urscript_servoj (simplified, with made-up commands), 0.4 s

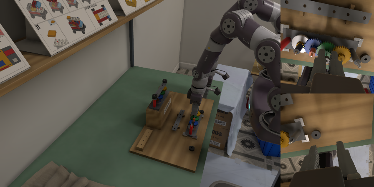R joints -8 12 44 107 0 17 8, 355 -146 122, 0 0 -100, 2 -100 0, 35. L joints -32 35 25 100 -1 19 33, 376 -7 93, 1 0 -100, 2 -100 0, 10. Torso joints 755. Base. Camera 253 937 789, 34 -77 -54, -91 -40 -1
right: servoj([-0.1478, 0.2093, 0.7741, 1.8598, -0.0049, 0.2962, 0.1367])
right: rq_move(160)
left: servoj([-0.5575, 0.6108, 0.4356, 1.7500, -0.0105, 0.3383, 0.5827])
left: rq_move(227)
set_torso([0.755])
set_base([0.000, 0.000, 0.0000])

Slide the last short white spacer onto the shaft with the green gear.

left: servoj([-0.5570, 0.6244, 0.4402, 1.7420, -0.0111, 0.3274, 0.5825])
left: rq_move(255)
set_base([0.000, 0.000, 0.0001])
